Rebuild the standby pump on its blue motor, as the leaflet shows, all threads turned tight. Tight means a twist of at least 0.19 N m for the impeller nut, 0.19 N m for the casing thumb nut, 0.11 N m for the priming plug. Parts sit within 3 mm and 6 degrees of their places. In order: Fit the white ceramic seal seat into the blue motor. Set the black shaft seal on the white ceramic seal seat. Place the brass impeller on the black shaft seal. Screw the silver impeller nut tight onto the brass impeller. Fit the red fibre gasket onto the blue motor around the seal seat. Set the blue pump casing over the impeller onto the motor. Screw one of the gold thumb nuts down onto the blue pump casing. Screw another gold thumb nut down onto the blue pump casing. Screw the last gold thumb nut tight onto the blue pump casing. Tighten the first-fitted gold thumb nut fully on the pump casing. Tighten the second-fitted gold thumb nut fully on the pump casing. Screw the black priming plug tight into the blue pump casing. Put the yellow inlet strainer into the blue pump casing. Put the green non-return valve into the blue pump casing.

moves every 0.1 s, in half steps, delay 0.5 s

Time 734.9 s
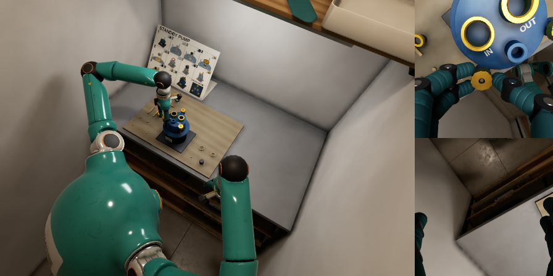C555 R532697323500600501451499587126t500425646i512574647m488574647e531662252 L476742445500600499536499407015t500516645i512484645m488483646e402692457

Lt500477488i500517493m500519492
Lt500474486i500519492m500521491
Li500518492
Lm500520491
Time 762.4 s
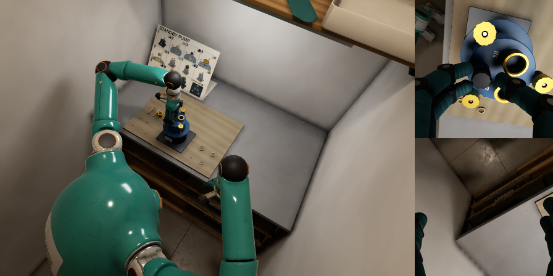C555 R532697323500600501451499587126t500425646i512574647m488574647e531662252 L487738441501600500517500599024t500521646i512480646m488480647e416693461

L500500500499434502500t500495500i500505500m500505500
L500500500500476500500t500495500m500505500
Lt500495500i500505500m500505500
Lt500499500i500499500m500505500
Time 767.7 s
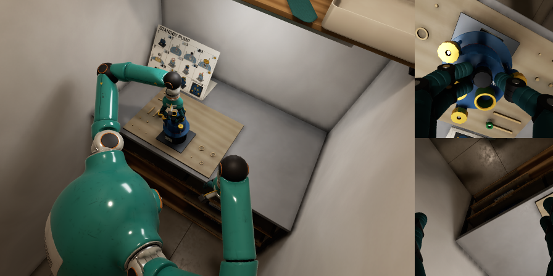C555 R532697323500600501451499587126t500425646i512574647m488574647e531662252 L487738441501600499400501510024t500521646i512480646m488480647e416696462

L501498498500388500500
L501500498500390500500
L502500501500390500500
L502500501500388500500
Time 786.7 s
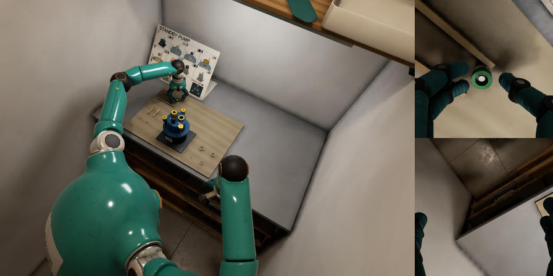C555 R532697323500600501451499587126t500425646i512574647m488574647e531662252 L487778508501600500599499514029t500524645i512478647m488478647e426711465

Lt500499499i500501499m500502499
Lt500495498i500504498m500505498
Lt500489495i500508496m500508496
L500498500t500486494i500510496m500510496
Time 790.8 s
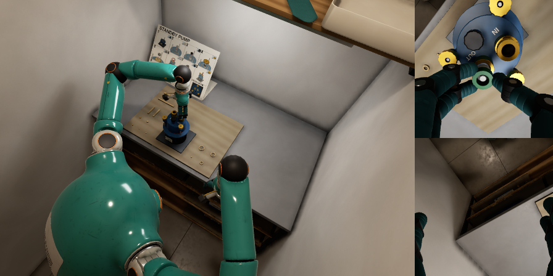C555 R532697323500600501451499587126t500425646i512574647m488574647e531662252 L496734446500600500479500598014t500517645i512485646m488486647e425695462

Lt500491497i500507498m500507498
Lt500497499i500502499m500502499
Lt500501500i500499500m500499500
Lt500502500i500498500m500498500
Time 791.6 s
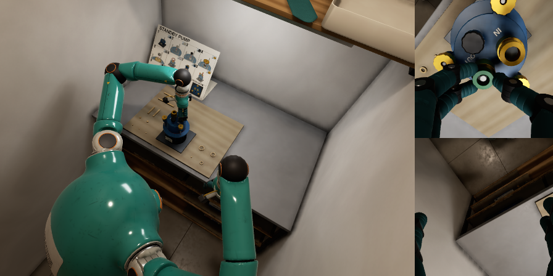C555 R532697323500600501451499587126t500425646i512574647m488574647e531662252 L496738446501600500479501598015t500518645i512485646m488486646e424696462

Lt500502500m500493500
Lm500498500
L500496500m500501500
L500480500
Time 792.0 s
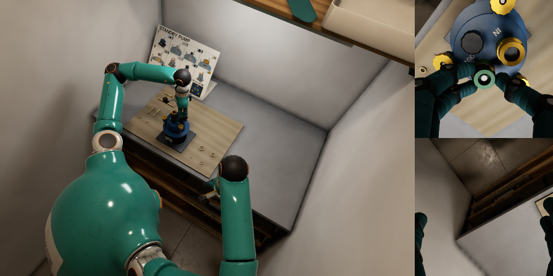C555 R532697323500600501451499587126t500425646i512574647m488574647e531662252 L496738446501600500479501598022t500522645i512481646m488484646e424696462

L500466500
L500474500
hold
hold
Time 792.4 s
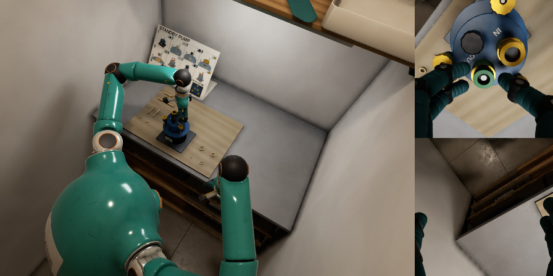C555 R532697323500600501451499587126t500425646i512574647m488574647e531662252 L496738446500600500479500598031t500525645i512477646m488475646e424696462

L500500500
L498496496t500504500i500495500m500496500
L486482479t500513500i500487500m500487500
L474468459t500519500i500481500m500481500e489480494
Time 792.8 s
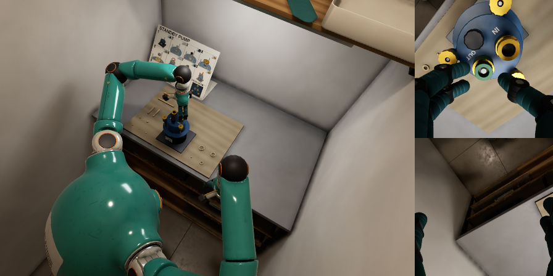C555 R532697323500600501451499587126t500425646i512574647m488574647e531662252 L496733446500600500479501598031t500525645i512477646m488476646e425695462

L470460451500498500500
L472464455
L484478472
L495492491
hold
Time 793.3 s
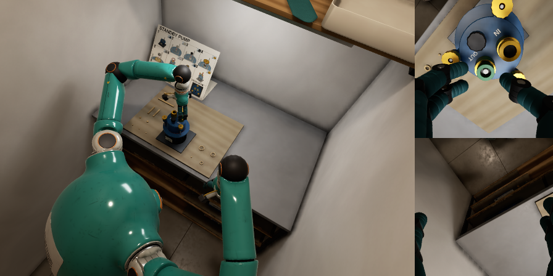C555 R532697323500600501451499587126t500425646i512574647m488574647e531662252 L495732444500600500479501598039t500529646i512473646m488472647e425694462

hold
hold
hold
hold
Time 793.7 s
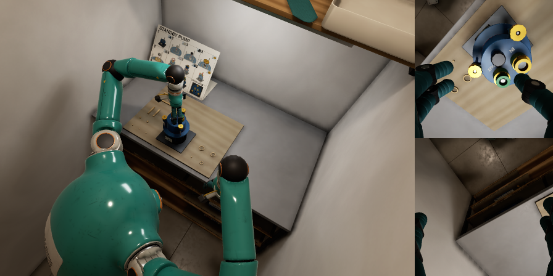C555 R532697323500600501451499587126t500425646i512574647m488574647e531662252 L490724435501600500479500598069t500544645i512458646m488457646e423691461

hold
hold
hold
hold
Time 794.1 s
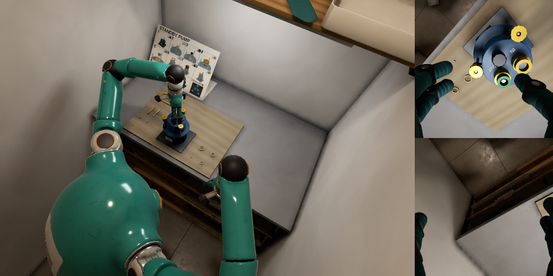C555 R532697323500600501451499587126t500425646i512574647m488574647e531662252 L490724435500600500479501598069t500544645i512458646m488457646e423691461

hold
hold
hold
hold
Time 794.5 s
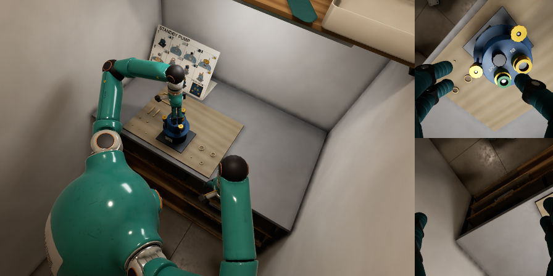C555 R532697323500600501451499587126t500425646i512574647m488574647e531662252 L490724435500600499479501598069t500544645i512457646m488457646e423691461

hold
hold
hold
hold
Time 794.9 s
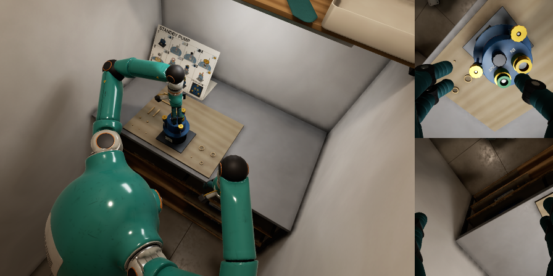C555 R532697323500600501451499587126t500425646i512574647m488574647e531662252 L490724435500600499479501598069t500544645i512457646m488457646e423691461

done
